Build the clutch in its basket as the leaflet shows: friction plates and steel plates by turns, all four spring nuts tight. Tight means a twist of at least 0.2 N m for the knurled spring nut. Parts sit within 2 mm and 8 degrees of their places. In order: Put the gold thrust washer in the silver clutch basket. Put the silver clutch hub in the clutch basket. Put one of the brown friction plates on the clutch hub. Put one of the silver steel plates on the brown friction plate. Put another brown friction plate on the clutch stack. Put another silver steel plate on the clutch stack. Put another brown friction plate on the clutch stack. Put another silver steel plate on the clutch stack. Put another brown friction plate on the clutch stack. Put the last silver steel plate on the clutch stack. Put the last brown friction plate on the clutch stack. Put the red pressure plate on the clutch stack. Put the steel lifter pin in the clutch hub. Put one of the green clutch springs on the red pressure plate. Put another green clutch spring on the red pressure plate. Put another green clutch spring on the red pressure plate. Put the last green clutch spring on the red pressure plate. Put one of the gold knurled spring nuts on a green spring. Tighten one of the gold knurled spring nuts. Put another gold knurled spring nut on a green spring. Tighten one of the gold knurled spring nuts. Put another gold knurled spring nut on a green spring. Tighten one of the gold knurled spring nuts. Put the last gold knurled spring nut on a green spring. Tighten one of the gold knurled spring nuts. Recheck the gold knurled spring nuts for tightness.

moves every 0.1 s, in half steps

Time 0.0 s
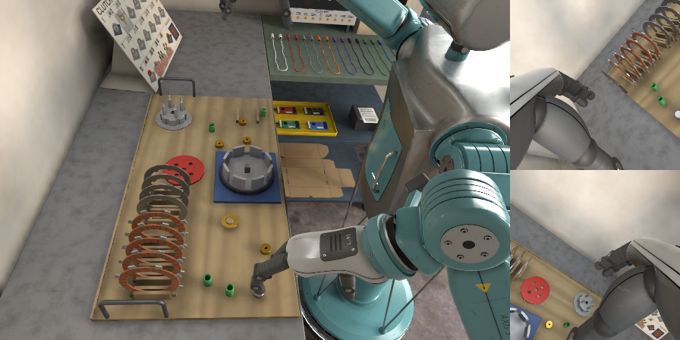C546 R508568414500600500401500511096t515488623i521606624m504606625e550561468 L527608301500600500599500489096t515512623i521394624m504394625e592614276

hold
B502496506
B508485521
B514474537
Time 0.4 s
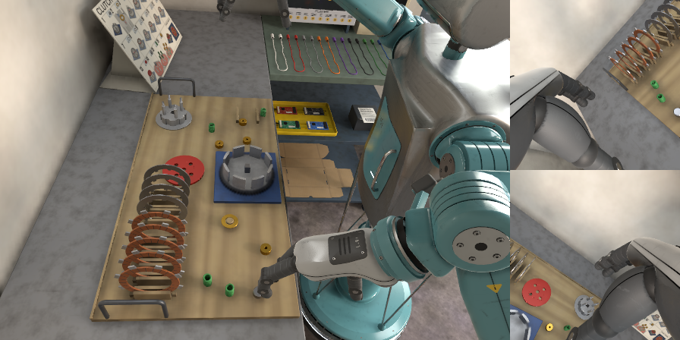C546 R506568412500600500400500507096t515488623i521606624m504606625e547561469 L530608300500600500600500493096t515512623i521394624m504394625e594614278

B518468546
B517469543
B512478531
hold
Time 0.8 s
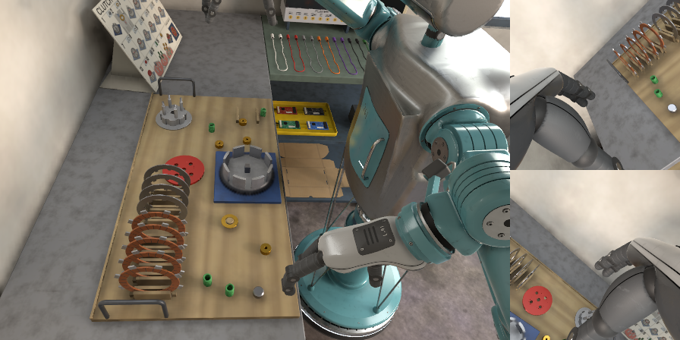C546 R500568412500600500400500496096t515488623i521606624m504606625e534561472 L536608303500600500600500504096t515512623i521394624m504394625e605614288

hold
hold
hold
hold
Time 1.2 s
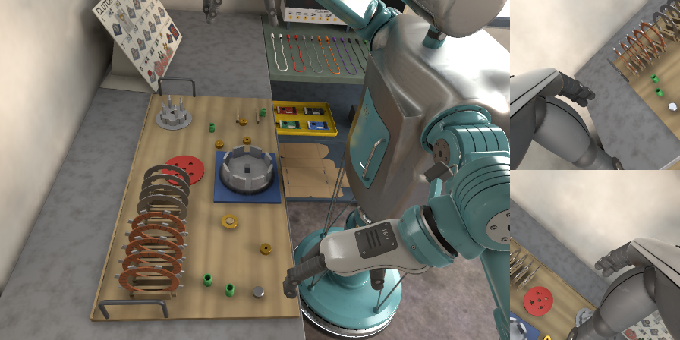C546 R501568411500600500400500496096t515488623i521606624m504606625e534561471 L537608302500600500600500504096t515512623i521394624m504394625e605614287

hold
hold
hold
Li499500500m500508500
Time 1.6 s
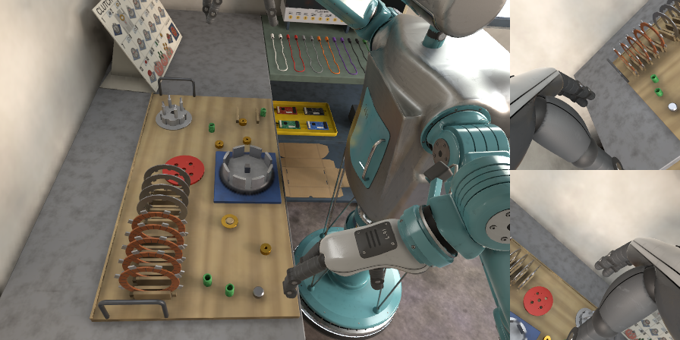C546 R501568411500600500400500496096t515488623i521606624m504606625e534561471 L537608302500600500600500504096t515512623i521394624m504394625e605614287

Li497500500m500530494
Li495500500m501553474
Li495500500m502551453
Lm501529457
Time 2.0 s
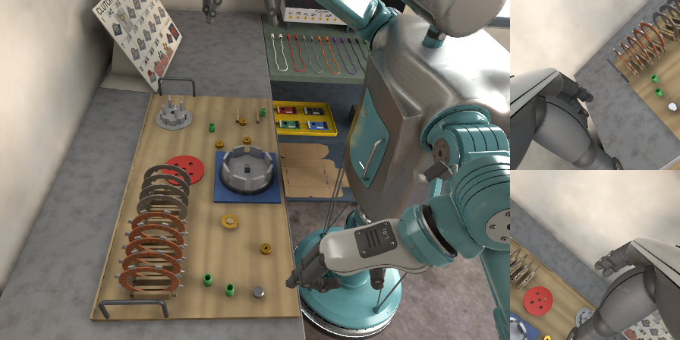C546 R501568411500600500400500496096t515488623i521606624m504606625e534561471 L537608302500600500600500504073t515512623i516395624m505453589e605614287

Lm501509476
Lm501501492
hold
hold
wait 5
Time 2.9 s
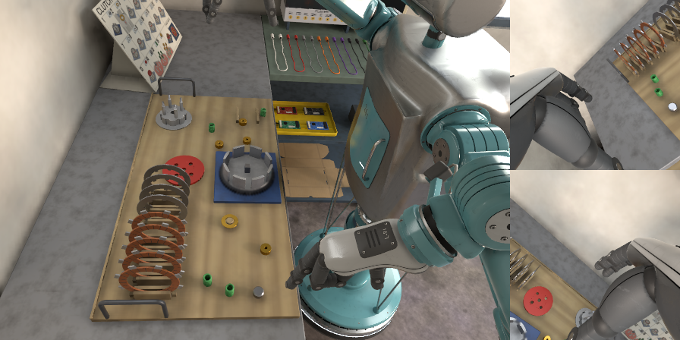C546 R501568411500600500400500496096t515488623i521606624m504606625e534561471 L537608302500600500600500504072t515512623i515395624m506456574e605614287

R497500515e499498518 L493500513500504500500t500496501i500509502
R493500536e501490543 L484500531500510500500t500491502i500515502
R486500565e505482570 L471500554500518500500t500489501i500516497
R481500588e512480595 L459500574500524500500t500488500i500512493
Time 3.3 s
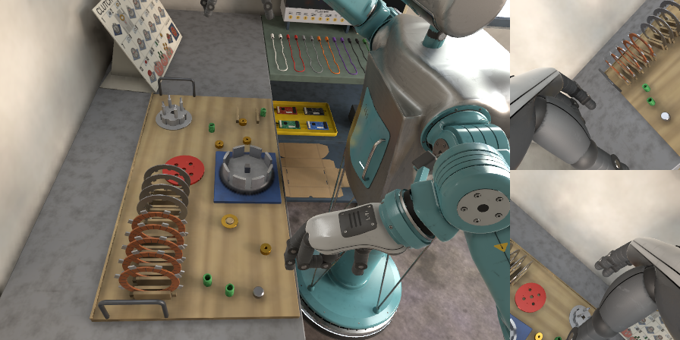C546 R498568421500600500400500496096t515488623i521606624m504606625e534559480 L532608311500600500600500495053t515502625i515412624m506456574e604610287

R477500603e521480606 L452500587500528500500t500490496i500510485
R477500608e531482606 L450500594500532500500t500490490i500503492
R478504607e536488599 L450502594501532502500t500489484i500503492
R479512604e529506590 L450508591501530502500t500491493i500502499
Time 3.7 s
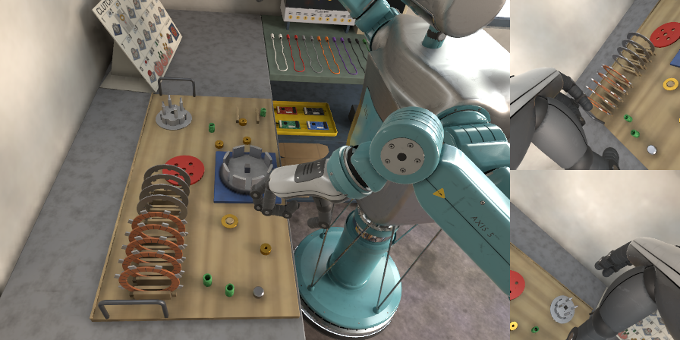C546 R494569444500600500400500496096t515488623i521606624m504606625e540555502 L521608330501600499596499473035t516487613i515419611m506456574e600591286

R480532593 L454524583503528500500t500491501i502511494m500501498
R483558581 L458544575503526500500t500500499i500501498m500501500
R484576569 L463566563503522503500t500498497i500501500
R486586563 L468582556501520502500t500503494i499495501m500500501
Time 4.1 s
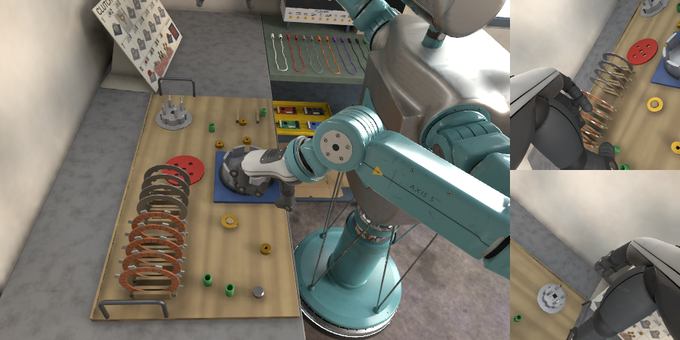C546 R490582461500600500400500496096t515488623i521606624m504606625e543564519 L513619345500600499590499456028t516483611i516423610m506457574e592576290

R489592560 L472590551501518502500
R488594561 L472592551501518502500i500498499
R486594560 L472592551501518502500e434494523
R486594560 L472592551501516502500
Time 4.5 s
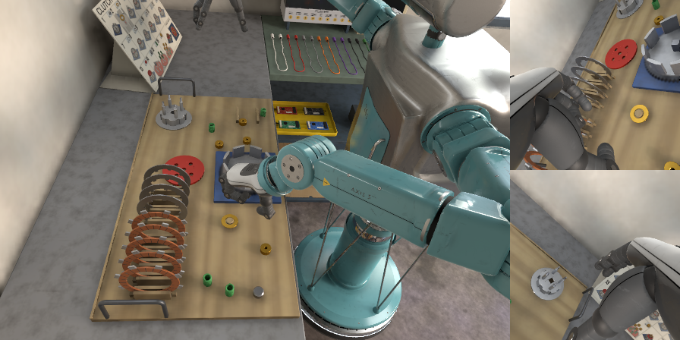C546 R487602473500600500400500496096t515488623i521606624m504606625e547577532 L507639356501600499583499445032t516486608i516421609m506457574e580572295

R488590558 L472592551501516502500
R489582553 L472592551501518502500
R491562540 L475588546501516502500
R494540525 L479580538501512502500
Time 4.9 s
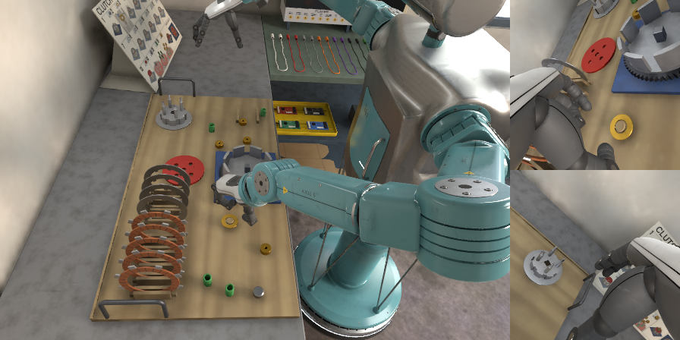C546 R485618484500600500400500496096t515488623i521606624m504606625e553587541 L501658366501600499576499435032t516486608i516421609m506457574e563574303

R499518511 L484562525501508502500
L491542515501506502500
R500500500 L497520505
hold
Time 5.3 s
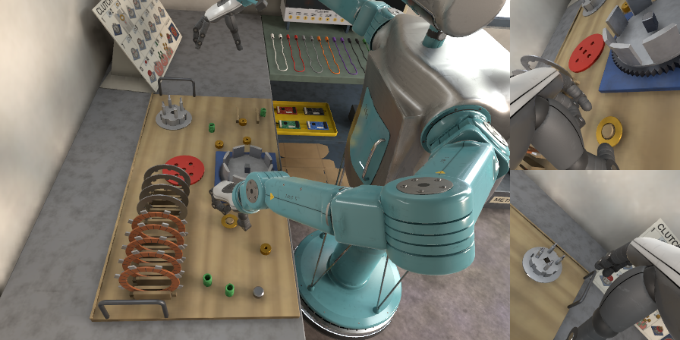C546 R485619484500600500400500496096t515488623i521606624m504606625e554589542 L500665369500600500574500433032t516486608i516421609m506457574e556578307

L500500500
hold
L500502500
L500508500
L499514498
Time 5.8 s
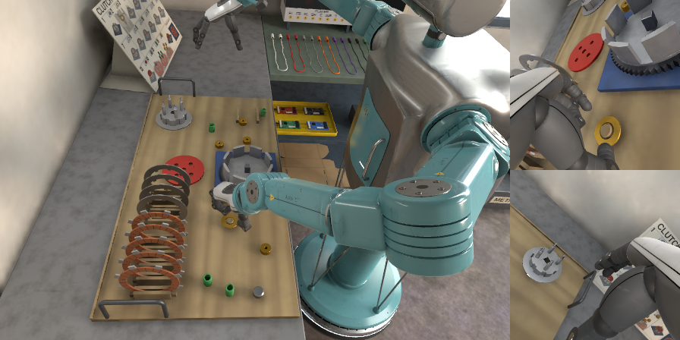C546 R485619484500600500400500496096t515488623i521606624m504606625e554589541 L500666369500600500574500433032t516486608i516421609m506457574e556578306

L497520500
L498526501
L500522500
L500516500
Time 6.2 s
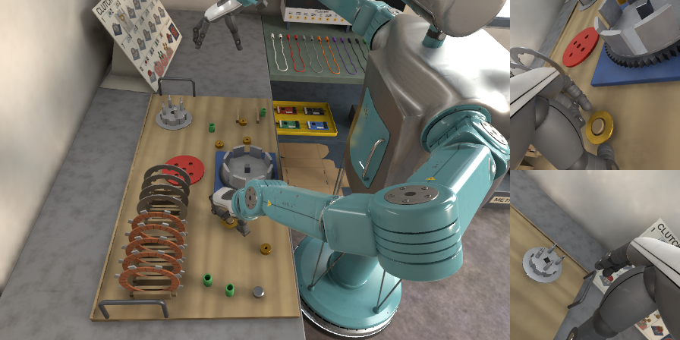C546 R485619484500600500400500496096t515488623i521606624m504606625e554589541 L499671369500600500574500433032t516486608i516421609m506457574e554581307

hold
hold
hold
Lt501495498i501505499
hold
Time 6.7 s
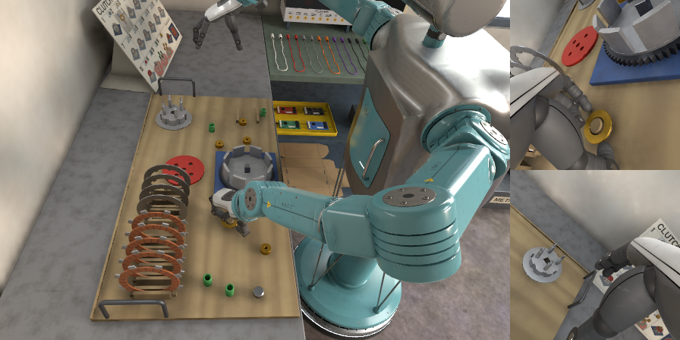C546 R485619484500600500400500496096t515488623i521606624m504606625e554588541 L499672369500600500574500433028t516483607i516423608m506457574e554582307

hold
Lt500495500i500505500
Lt500496500i500505500
Li501505500
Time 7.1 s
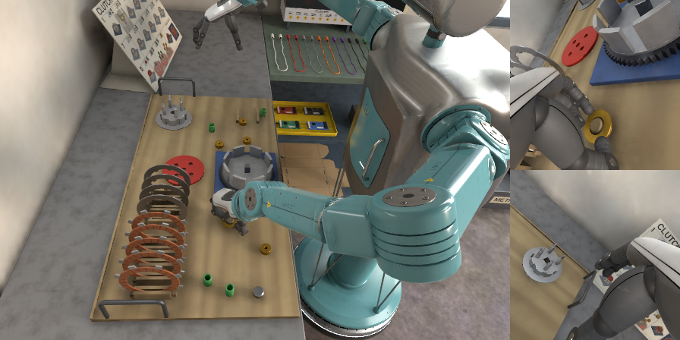C546 R485619484500600500400500496096t515488623i521606624m504606625e554588541 L499672369500600500574500433021t517478607i517429608m506457574e554582307

Lt500501500
Li500502499m500500499
Lt500499499i500503498m500500497
Lt500498499i500502499
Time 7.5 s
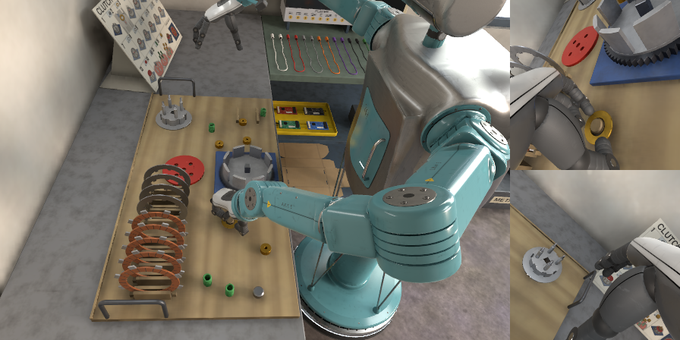C546 R485619484500600500400500496096t515488623i521606624m504606625e554588541 L499672369500600500574500433021t517479607i517430607m506457572e554582307

Lt500496499i500504499m500500497
Lm500500497
Lm500500497
Lm500500497
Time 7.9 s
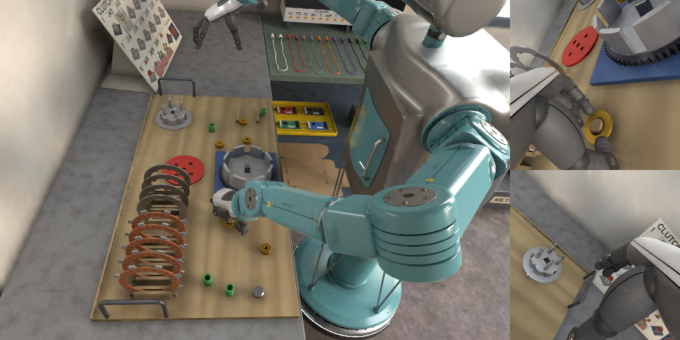C546 R485619484500600500400500496096t515488623i521606624m504606625e554588541 L499671369500600500574500433020t517478607i517430608m507457569e554582307

hold
L500496500m500500497
L500488500
L500468500
